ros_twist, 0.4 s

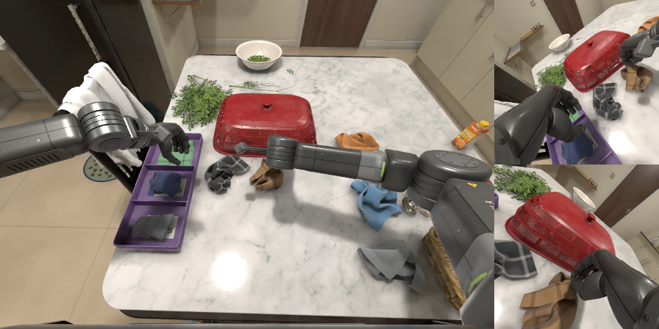R 526 -82 71, 11 -2 -99, 98 -14 11, 0, tips 15 46 121, 21 58 125, 4 55 124, -13 53 122, -28 56 110. L 456 185 174, -5 -17 -98, -96 26 0, 26, tips 15 -27 124, 21 -68 125, 4 -68 125, -12 -68 122, -28 -69 109. Base. Head 0 52. Camera 79 1 641, 60 0 -80, 0 -100 0

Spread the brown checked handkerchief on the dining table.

right_twist: {linear: {x: 0.000, y: 0.000, z: 0.000}, angular: {x: 0.00, y: 0.00, z: 0.00}}
right_gripper: {position: 0.000}
right_thumb: {thumb_x: 0.000, thumb_y: 0.003, thumb_z: -0.002}
right_index: {index_x: -0.002, index_y: -0.003, index_z: -0.001}
right_middle: {middle_x: 0.000, middle_y: -0.003, middle_z: 0.000}
right_ring: {ring_x: 0.000, ring_y: -0.006, ring_z: 0.000}
right_little: {little_x: 0.000, little_y: -0.006, little_z: 0.000}
left_twist: {linear: {x: 0.000, y: 0.000, z: 0.000}, angular: {x: 0.00, y: 0.00, z: 0.00}}
left_gripper: {position: 0.026}
left_thumb: {thumb_x: 0.000, thumb_y: 0.000, thumb_z: 0.000}
left_index: {index_x: 0.000, index_y: 0.000, index_z: 0.000}
left_middle: {middle_x: 0.000, middle_y: 0.000, middle_z: 0.000}
left_ring: {ring_x: 0.000, ring_y: 0.000, ring_z: 0.000}
left_little: {little_x: 0.000, little_y: 0.000, little_z: 0.000}
cmd_vel: {linear: {x: 0.000, y: 0.000}, angular: {z: 0.000}}
head: {pan: 0.00, tilt: 0.00}
